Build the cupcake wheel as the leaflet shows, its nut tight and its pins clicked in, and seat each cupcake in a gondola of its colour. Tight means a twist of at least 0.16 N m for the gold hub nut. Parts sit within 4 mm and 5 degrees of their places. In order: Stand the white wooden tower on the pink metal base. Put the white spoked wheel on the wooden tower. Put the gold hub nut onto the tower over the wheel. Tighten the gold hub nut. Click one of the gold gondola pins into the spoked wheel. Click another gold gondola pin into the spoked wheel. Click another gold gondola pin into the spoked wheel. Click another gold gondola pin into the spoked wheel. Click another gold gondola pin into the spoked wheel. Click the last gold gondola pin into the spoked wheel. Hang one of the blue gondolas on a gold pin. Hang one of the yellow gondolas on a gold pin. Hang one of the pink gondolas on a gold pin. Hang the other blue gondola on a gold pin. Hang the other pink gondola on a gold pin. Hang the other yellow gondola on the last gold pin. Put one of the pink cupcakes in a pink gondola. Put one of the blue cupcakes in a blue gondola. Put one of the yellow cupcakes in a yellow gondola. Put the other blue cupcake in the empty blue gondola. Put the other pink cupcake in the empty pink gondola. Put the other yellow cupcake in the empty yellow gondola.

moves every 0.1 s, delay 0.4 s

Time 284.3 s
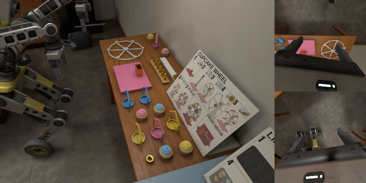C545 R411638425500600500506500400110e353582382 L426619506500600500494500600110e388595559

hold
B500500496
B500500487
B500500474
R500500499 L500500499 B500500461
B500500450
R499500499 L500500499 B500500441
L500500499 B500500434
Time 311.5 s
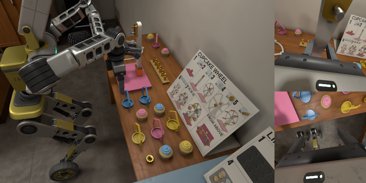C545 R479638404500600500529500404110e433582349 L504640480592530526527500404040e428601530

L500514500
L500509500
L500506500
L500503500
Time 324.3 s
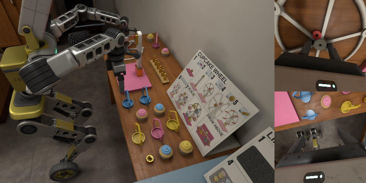C545 R479638404500600500529500404110e432582349 L478688559500600500510500401053e407619562

L489474484503503493500
L484470477505504490500
L479467472506505488500
L477466469506505487500
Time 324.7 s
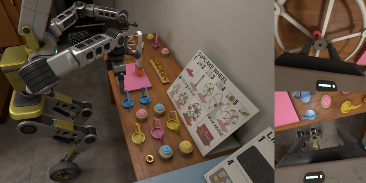C545 R479638404500600500529500404110e432582349 L477678558501600501509501400053e404615563

L478465467506506486500
L480465466506506485500
L485464464505505484500e483486500
L492462462504504484500
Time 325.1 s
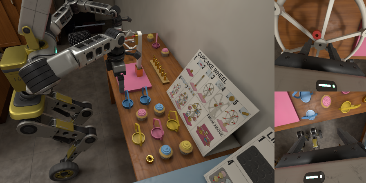C545 R479638404500600500529500404110e433582349 L470665548518598509503508400053e390609568

L502461461502503483500
L512462461499503482500
L523465463497502483500
L531468465495501483500
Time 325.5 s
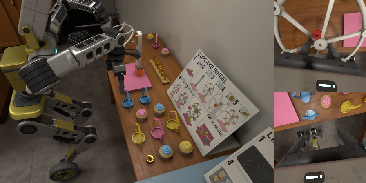C545 R479638404500600500529500404110e433582349 L462647530545588515499518402053e382603568

L532473466496500482500e521485484
L527479468499500481500e520485483
L519487471504500482500
L511496474507500483500
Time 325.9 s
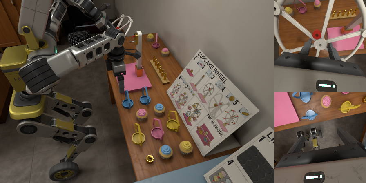C545 R479638404500600500529500404110e433582349 L469633515565575512500516401053e389597563

L504502477509500484500
L499505479511500485500
L496508481512500485500
L494510482513499486500
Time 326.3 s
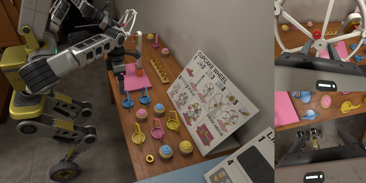C545 R479638404500600500529500404110e433582349 L480625502583555513505516401053e398591556

L493510483513499487500e527494467
L495509483513499488500e526496465
L498507485511499489500e524499465
L501506486509499490500e519496465
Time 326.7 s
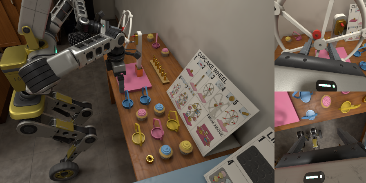C545 R479638404500600500529500404110e433582349 L478629491594528522512533406053e410589545

L506504489508500492500e512492466
L510502491506500494500e506490470
L509500495503499497500e502491480
L507499498e499494489
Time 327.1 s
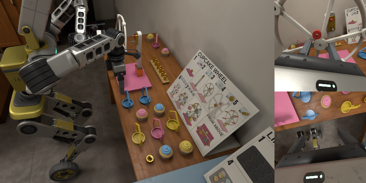C545 R479638404500600500529500404110e433582349 L477632485596509526519545413053e420587530

L504499500
L502500499
hold
L500499500
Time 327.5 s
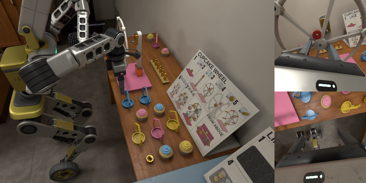C545 R479638404500600500529500404110e433582349 L481633482596500527523550416053e421584520

hold
hold
hold
hold
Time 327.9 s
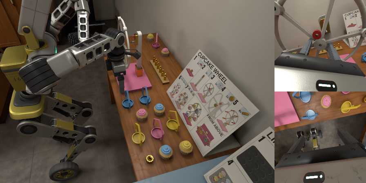C545 R479638404500600500529500404110e433582349 L482633482596501527523550416053e421584520

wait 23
L505496494
L510492488
L513490486501500500500
L514491487
L514494493
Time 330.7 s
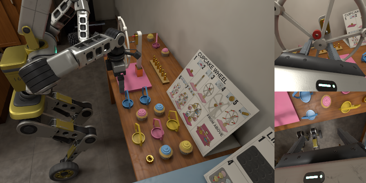C545 R479638404500600500529500404110e433582349 L483631480596500527523550416053e422584519

L513498500
L511499503
L510499503e499499500
L512500504
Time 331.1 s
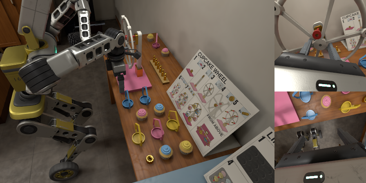C545 R479638404500600500529500404110e433582349 L489629476596501527523551417053e423584516

L513500504
hold
L508502503
hold
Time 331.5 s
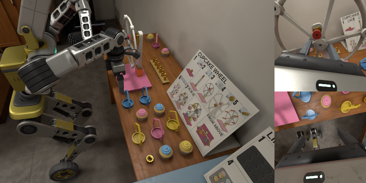C545 R479638404500600500529500404110e432582349 L491628476596500527523551417053e422584516

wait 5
L506503503
L505502502
L504503502
L504502503
L505501503
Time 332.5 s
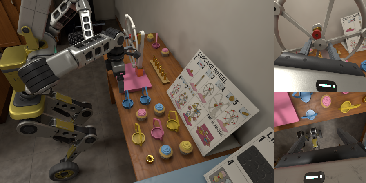C545 R479638403500600500529500404110e432582349 L492628476596499527523551417053e423584516

L505499503
L505499502
L505499502
L505498501
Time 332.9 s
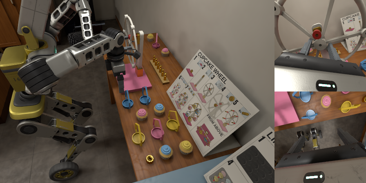C545 R479638403500600500529500404110e432582349 L491628476596500526523551417053e422584516

L504498501
hold
L504499501
L504498502
hold
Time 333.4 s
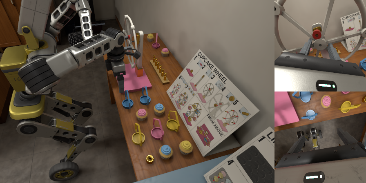C545 R479638404500600500529500404110e433582349 L491628476596501527523551417053e422584516

L504497504
hold
L504496504
L501498503
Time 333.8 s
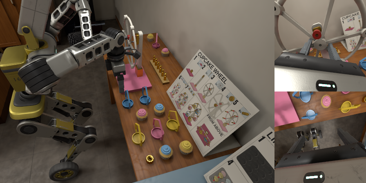C545 R479638404500600500529500404110e432582349 L490628476596501527522551417053e422584516

L500500500
L502501499
L503501499
L503500500
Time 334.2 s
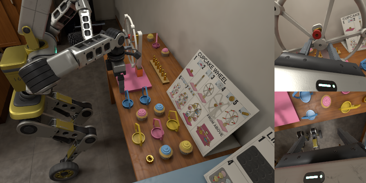C545 R479638404500600500529500404110e433582349 L491628477596501527523551417053e422583518

L503500501
L503500501
L503500501
L503500501
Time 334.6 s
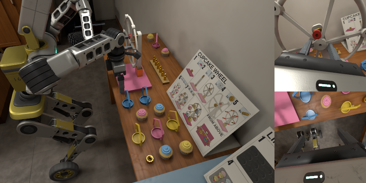C545 R479638404500600500529500404110e433582349 L492628477596500527523551417053e422584517

L503500501
L503500501
L503500501
L503500501500500501500
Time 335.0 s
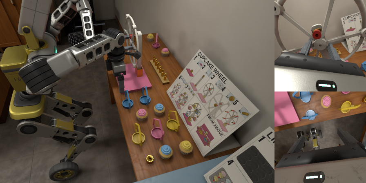C545 R479638404500600500529500404110e432582349 L494628477596500527523551417053e423584517

L503501501
L503500501
L504501501
L504501501
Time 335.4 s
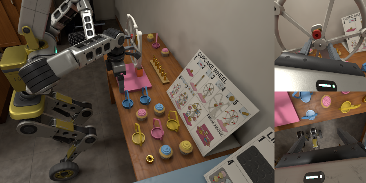C545 R479638404500600500529500404110e432582349 L495628478596501527523551417053e423585518

L503501501
L503500501
L504500501
L504500501
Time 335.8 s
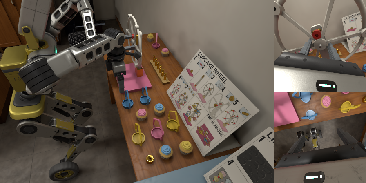C545 R479638404500600500529500404110e433582349 L497628478596501527523551417053e423585518

L504500501500500499500
L504500502
hold
L504500502500500500500
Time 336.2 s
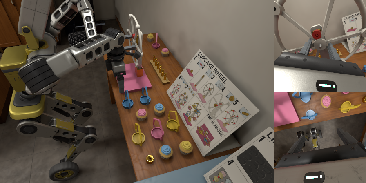C545 R479638404500600500529500404110e432582349 L497628478596501526522551417053e423585518

hold
L504501502499500500500
L501501500500500500500
hold
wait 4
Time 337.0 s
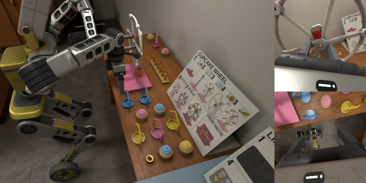C545 R479638404500600500529500404110e433582349 L497628478596501526522551417053e423585518

hold
hold
L504500501
L507500502
L509500503500500499500
L510500503
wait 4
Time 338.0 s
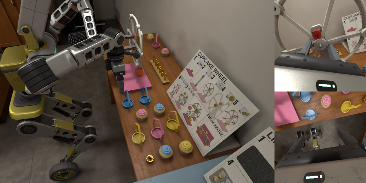C545 R479638404500600500529500404110e432582349 L498628478596502526522551417053e423585519

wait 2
L508501503498500498500
L508501503496500498500
L508501503496500498500
L508501503497500498500
L508501503500500499500
L508501503503500500500
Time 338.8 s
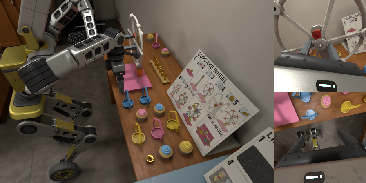C545 R479638404500600500529500404110e432582349 L498628478597501526522549416053e423586519

L508501503504500501500
L508501503505500501500
L508501503505500500500
L507501503504500500500
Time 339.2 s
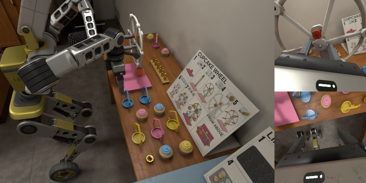C545 R479638404500600500529500404110e432582349 L498628478597501526522549416053e423586519

L507501503501500499500
L508501503497500498500
hold
hold
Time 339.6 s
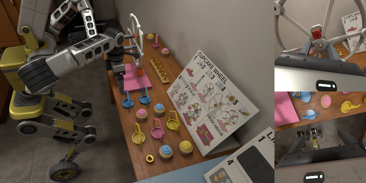C545 R479638404500600500529500404110e432582349 L498628478597501526522553418053e423585519

hold
hold
hold
hold
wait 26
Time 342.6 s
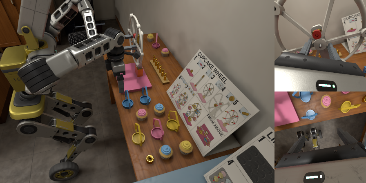C545 R479638403500600500529500404110e432582349 L498628478597501526522551417053e423586519

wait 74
L507501503
hold
hold
hold
hold
hold
hold
hold
hold
hold
hold
hold
hold
hold
hold
hold
hold
hold
hold
hold
hold
hold
hold
hold
hold
hold
hold
hold
hold
hold
hold
hold
hold
hold
hold
hold
hold
hold
hold
hold
hold
hold
hold
hold
hold
hold
hold
hold
hold
hold
hold
hold
hold
hold
hold
hold
hold
hold
R505502498500503500460 L505501503
R509503495500506499460 L503501502499500499517
R514504491501510498464
R517505488501514497500 L502500501500500500500
R519505486501516497500 L494499499e498496497
R520506485501518497500 L489500497
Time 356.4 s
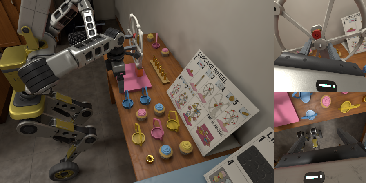C545 R481638402501600500524500403070e433582348 L498628478597501526522550417070e424586519

R520506484500519497500 L483500495
R519506483500519497500 L478500494
R518506484500518498500 L477499495
R517507484501518498500 L480499499499499501500
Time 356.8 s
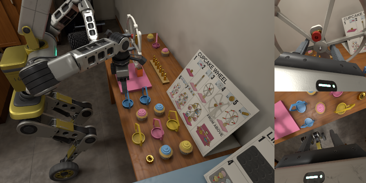C545 R488640397505600501504501400062e433583347 L497628478597501526522550417070e423585518

R515506484501519498500 L483497512496498502500e490493512
R514506484501519499500 L486495526494497504500e483492526
R513506485500518500500 L488493538492496506500e475494541
R512506484500518500500 L490492547490496508500e466498550
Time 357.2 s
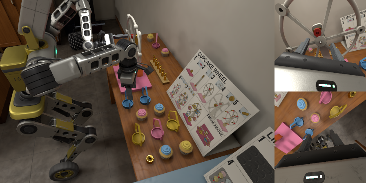C545 R496643390508600500475502403062e434584347 L488628476597501526522550416070e422583518

R510506484501518500500 L490491551488495509500e459501553
R509506484501519501500 L490491552488495509500e455506551
R508506485501519502500 L490492551487494509500e454512546
R506506485501518502500 L490494551486494510500e454516540
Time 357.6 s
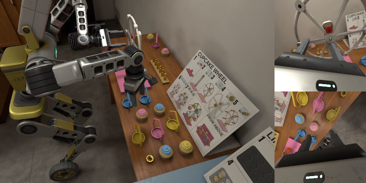C545 R503646382509600498446503416062e435585348 L481625492594513531523541412070e411581535

R504507485502518502500 L489494550487494510500e456518534
R503507485502518503500 L489494547487494510500e461519527
R503507485502518503500 L490495540488495509500e468518519
R503507484501518503500 L491496534489495508500
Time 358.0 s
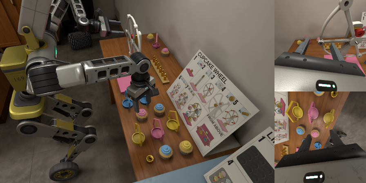C545 R506649376506600498426503433062e437586349 L477622512589530534525528407070e390586556

R503508483501518503500 L493497527492496507500
R504509483501519503500 L495497521494497505500
R504510481501519502500 L496499514496497503500
R504510480501518501500 L497500509497498502500
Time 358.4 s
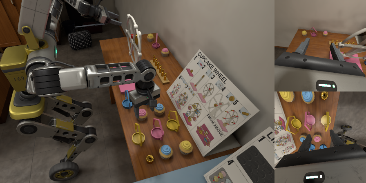C545 R508652368501600500409501459062e439588348 L472619533580551532530512405070e376594565

R504513478501518501500
R504515477500518501500
R504517474499518500500
R504519472498518499500
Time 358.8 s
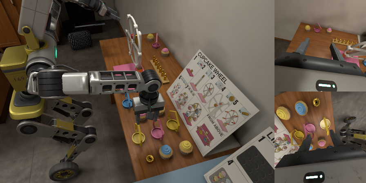C545 R510656360498600502401498487062e440590347 L470619540575558531533507406070e372597567

R504522472498517498500
R504523475498514498500 L500500500
R503522481498510499500
R502521488499507499500
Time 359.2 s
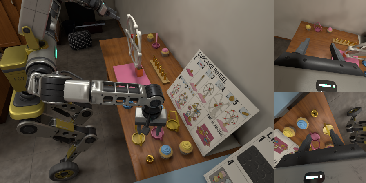C545 R511664348498600502401498515062e442594346 L470619540575558531533507406070e372597567

R501515494
R501508497500501500500
R501504499
R500502501
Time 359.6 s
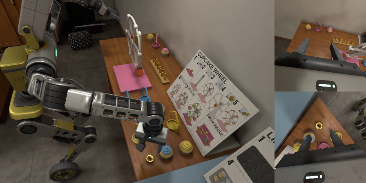C545 R512673340500600500405499531062e443599344 L470619540575558531533507406070e372597567

hold
R500500500
hold
hold
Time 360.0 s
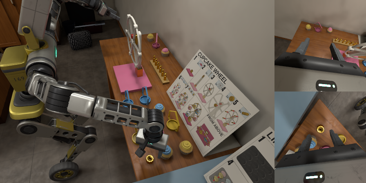C545 R513676339500600500406500533062e444600344 L470619540575558531533507406070e372597567

R500507500
R500515500
R500523500
R500525500
R500523500
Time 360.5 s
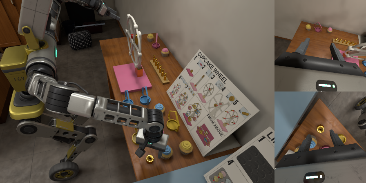C545 R513677339500600500406500533062e444601344 L470619540575558531533507406070e372597567

R500518500
R500512500
R500507500
R501503500
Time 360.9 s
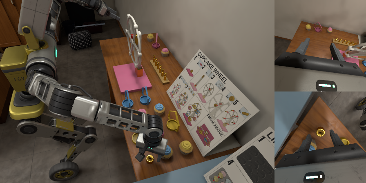C545 R513687339500600500406500533062e447605344 L470619540575558531533507406070e372597567

hold
R500500500
R499500500499500500460
R500500500499500500460
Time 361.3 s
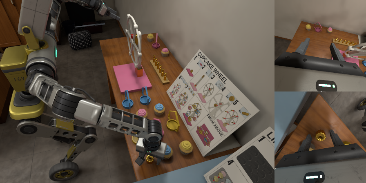C545 R513691339500600500406500533062e448606344 L470619540575558531533507406070e372597567

R500500500500500500460
R500500500500500500490
R500500500500500500490
R500500500500500500490
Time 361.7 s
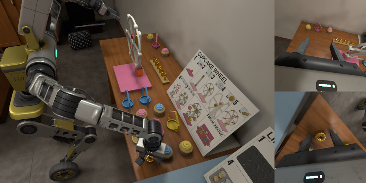C545 R513691339500600499406500533032e448606344 L470619540575558531533507406070e372597567

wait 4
R500491500
R500482500
R500476501
R500475500
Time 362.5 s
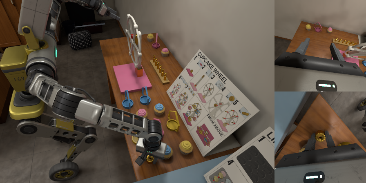C545 R513692339500600499406500533032e448606344 L470619540575558531533507406070e372597567

R501480500501500498500
R501486501502501496500
R502490502503501492500
R504491502504500488500
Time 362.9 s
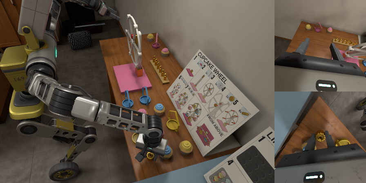C545 R513682339500600500406500533032e445602344 L470619540575558531533507406070e372597567

R504492503505501486500
R505492503506501484500
R505493503507501483500
R505493504507501482500
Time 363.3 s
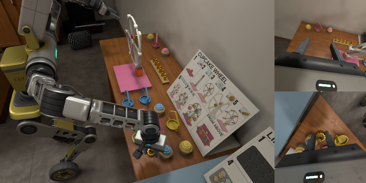C545 R514677340512599504406510534032e438600339 L470619540575558531533507406070e372597567

R505493504507501482500e474508485
R504493504507500483500
R504493503506500483500
R504493503506501483500
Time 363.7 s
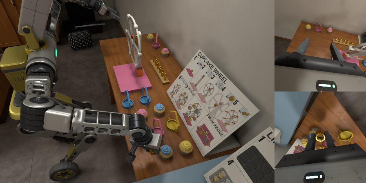C545 R516674341537592513412530538032e426604330 L470619540575558531533507406070e372597567

R504492503507501483500
R504492503507501483500
R504492504507501483500
R503492505507501483500
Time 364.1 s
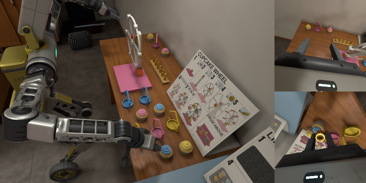C545 R518671343560577521423548542032e416606326 L470619540575558531533507406070e372597567

R502491506507501485500
R502490506508501486500
R502490506508502488500
R501490508507502489500
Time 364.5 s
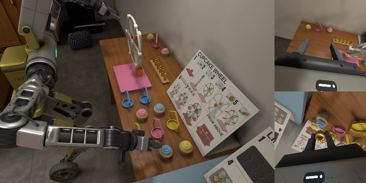C545 R520667345578556527439562549032e409611323 L470619540575558531533507406070e372597567

R500490509507501490500
R500487510509501490500
R500485513511502490500
R500483516512502490500
